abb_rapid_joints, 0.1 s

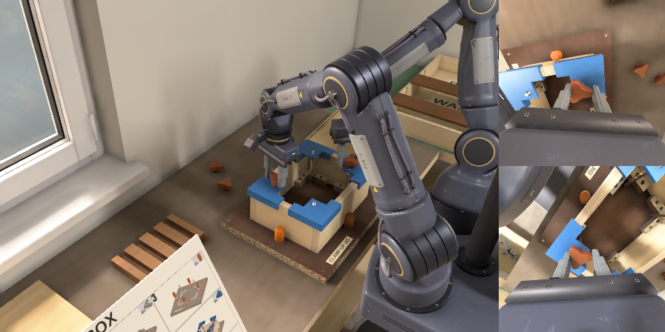R joints -5 22 26 119 -33 56 -82, 345 -91 144, 0 0 -100, 71 71 0, 39. L joints -29 34 -11 97 -15 56 103, 460 89 142, 0 -1 -100, 97 -25 0, 39. Torso joints 464. Base. Camera -67 907 908, 48 -64 -60, -80 -60 1
T_ROB_R: MoveAbsJ [-5.1,22.3,26.3,119.5,-33.0,56.0,-82.0], vmax, fine, tool0;
T_ROB_R: g_MoveTo 38.8;
T_ROB_L: MoveAbsJ [-28.5,34.3,-11.4,97.1,-14.9,56.3,103.0], vmax, fine, tool0;
T_ROB_L: g_MoveTo 38.8;
Set_torso [463.8];
Set_base [0.0,0.0,0.0];

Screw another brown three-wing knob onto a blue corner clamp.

T_ROB_R: MoveAbsJ [-8.9,21.8,21.8,119.3,-32.0,55.6,-61.2], vmax, fine, tool0;
T_ROB_R: g_MoveTo 24.4;
T_ROB_L: MoveAbsJ [-24.1,34.2,-4.7,97.1,-19.6,57.2,84.2], vmax, fine, tool0;
T_ROB_L: g_MoveTo 24.4;
